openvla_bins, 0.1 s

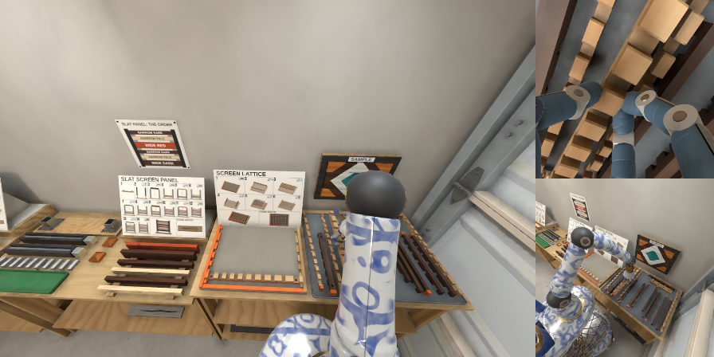R 330 284 766, 0 80 60, 100 5 -7, 10, tips 0 -29 146, 5 1 147, -5 1 147. Base. Camera 748, 0 -80 -60

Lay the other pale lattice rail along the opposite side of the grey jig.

125 120 117 128 118 121 50 128 128 128 128 128 128 128 128 128 128 128 128
